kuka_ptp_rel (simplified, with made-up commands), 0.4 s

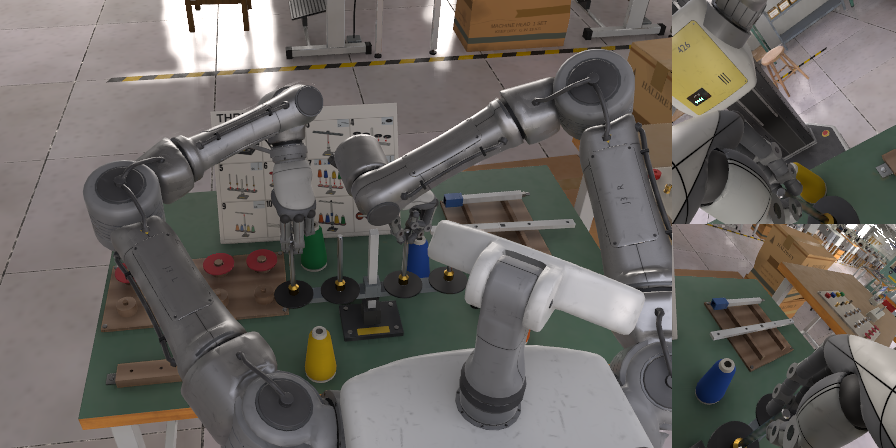R joints 122 32 -100 113 104 -95 160, 554 -22 225, 0 0 -100, 42 -91 0, 1, tips 17 42 134, 27 62 135, 7 56 134, -11 47 60. L joints 94 54 -74 91 138 -108 -108, 560 187 227, 0 1 -100, 99 12 0, 2, tips 17 -41 134, 26 -58 135, 7 -61 136, -11 -47 60. Torso joints 560. Base. Camera -358 210 1028, 76 -9 -64, -12 -99 -1

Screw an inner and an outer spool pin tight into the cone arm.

R: PTP_REL {A1 -2.89, A2 10.99, A3 -0.68, A4 15.16, A5 -25.25, A6 13.30, A7 -28.27}
R: GRIP(15.4)
R: SET_thumb({thumb_x -1.2, thumb_y -7.3, thumb_z 0.0})
R: SET_index({index_x 0.2, index_y 7.7, index_z -0.9})
R: SET_middle({middle_x -0.1, middle_y 11.5, middle_z -0.5})
R: SET_ring({ring_x 0.0, ring_y -2.1, ring_z 5.0})
L: PTP_REL {A1 0.50, A2 11.05, A3 -3.40, A4 7.36, A5 3.20, A6 24.47, A7 28.92}
L: GRIP(17.3)
L: SET_thumb({thumb_x -1.3, thumb_y 9.0, thumb_z 0.9})
L: SET_index({index_x -0.4, index_y -10.4, index_z -0.2})
L: SET_middle({middle_x 0.5, middle_y -10.3, middle_z -0.8})
L: SET_ring({ring_x 0.0, ring_y 2.1, ring_z 5.0})
